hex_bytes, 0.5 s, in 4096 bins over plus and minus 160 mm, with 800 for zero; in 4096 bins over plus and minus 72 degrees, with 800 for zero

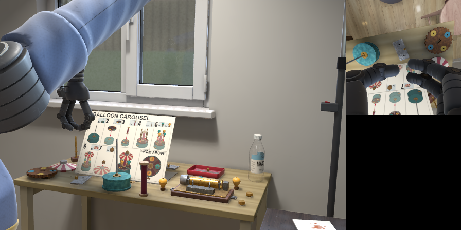R -342 259 1417, 3 100 -2, -83 3 55, 14, tips 0 -19 159, 15 17 160, -15 17 160. Camera 446, 0 14 99, 100 -2 0

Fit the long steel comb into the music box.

7FF834CB382D7EE6B9E82800800800800800800800800800
